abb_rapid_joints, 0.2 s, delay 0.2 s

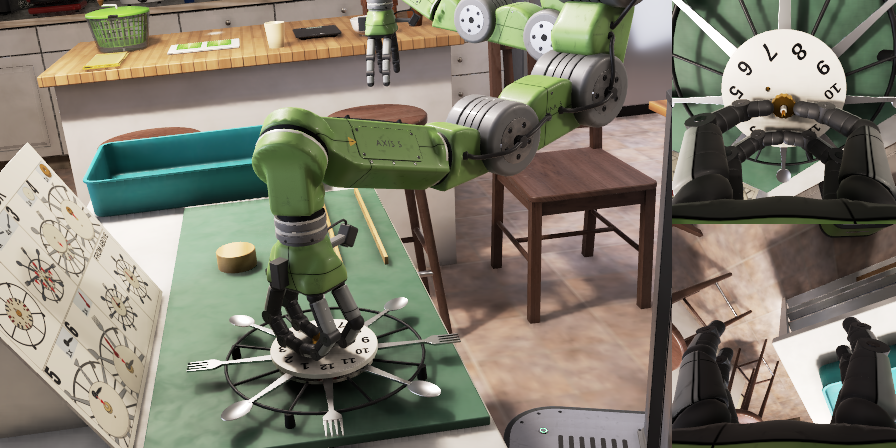R joints 32 18 68 31 107 162 -14, 516 -465 985, 0 0 -100, 0 100 0, 126, tips 18 -74 147, 18 74 147, -18 74 147, -18 -74 147. L joints 48 15 52 38 50 -135 -27, 427 583 866, 0 0 -100, -88 48 0, 19, tips 18 17 130, 18 -18 130, -18 -6 129, -18 6 130. Torso joints 675. Base. Camera 170 1389 1362, 24 -90 -37, -97 -23 -8
T_ROB_R: MoveAbsJ [31.7,18.3,68.4,31.1,107.4,162.3,-14.3], vmax, fine, tool0;
T_ROB_R: g_MoveTo 126.1;
T_ROB_R: Set_thumb [18.4,-73.9,146.7];
T_ROB_R: Set_index [18.4,73.7,146.7];
T_ROB_R: Set_middle [-18.4,73.7,146.7];
T_ROB_R: Set_ring [-18.4,-73.7,146.7];
T_ROB_L: MoveAbsJ [48.2,15.3,52.4,38.5,50.1,-134.6,-26.7], vmax, fine, tool0;
T_ROB_L: g_MoveTo 18.8;
T_ROB_L: Set_thumb [18.3,16.6,130.2];
T_ROB_L: Set_index [18.4,-18.2,130.5];
T_ROB_L: Set_middle [-18.4,-5.9,129.5];
T_ROB_L: Set_ring [-18.4,5.7,129.6];
Set_torso [675.0];
Set_base [0.0,0.0,0.0];

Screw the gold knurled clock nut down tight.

T_ROB_R: MoveAbsJ [31.7,18.2,68.5,31.1,107.4,162.3,-14.3], vmax, fine, tool0;
T_ROB_R: Set_index [18.4,73.6,146.7];
T_ROB_R: Set_middle [-18.4,73.6,146.7];
T_ROB_R: Set_ring [-18.4,-73.6,146.7];
T_ROB_L: MoveAbsJ [46.4,16.3,46.1,46.3,53.5,-139.5,-76.5], vmax, fine, tool0;
T_ROB_L: g_MoveTo 3.9;
T_ROB_L: Set_thumb [18.3,8.0,125.8];
T_ROB_L: Set_index [18.4,-4.6,123.9];
T_ROB_L: Set_middle [-18.4,5.0,123.0];
T_ROB_L: Set_ring [-18.4,-5.2,123.1];
Set_base [-0.2,0.0,0.0];
